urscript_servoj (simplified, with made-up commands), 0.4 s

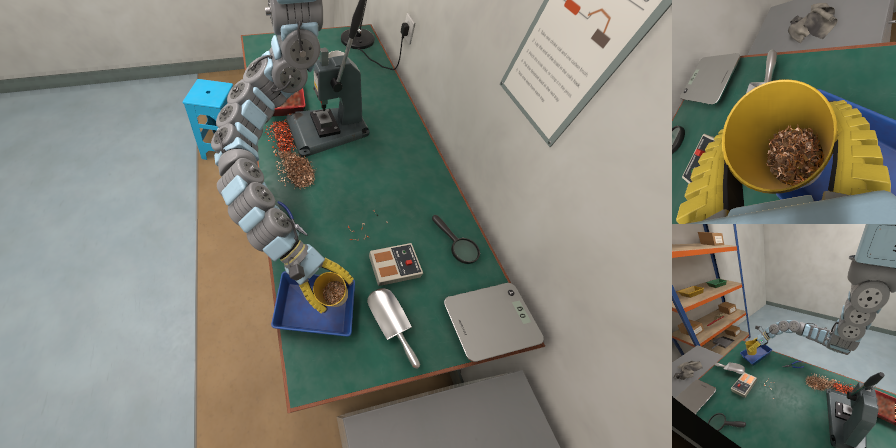R joints -13 1 28 23 -82 18 -32, 653 101 125, 49 68 -54, 67 -69 -27, 70. Torso joints 304. Base. Camera 894 75 844, -52 3 -85, 1 100 3
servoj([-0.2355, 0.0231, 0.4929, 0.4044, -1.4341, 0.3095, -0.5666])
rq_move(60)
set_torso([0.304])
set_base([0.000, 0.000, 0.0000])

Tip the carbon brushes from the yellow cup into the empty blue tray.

servoj([-0.2141, 0.0372, 0.4621, 0.3803, -1.3317, 0.3441, -0.3018])
rq_move(76)
set_base([0.000, 0.000, 0.0002])
